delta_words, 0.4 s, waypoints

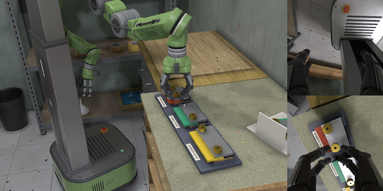R 89 538 924, 0 100 1, 100 0 -10, 26, tips 19 -21 147, 18 21 147, -18 19 146, -18 -19 146. L -428 913 1657, -36 91 -22, 53 0 -85, 126, tips 18 74 147, 18 -74 147, -18 -74 147, -18 74 147. Base. Camera 1465, -3 50 86, 100 5 0

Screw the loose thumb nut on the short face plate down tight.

R right 14 away 4 ccw 51 open 1t499499500i500500500m500502500r500498500 L right 0 B500500500
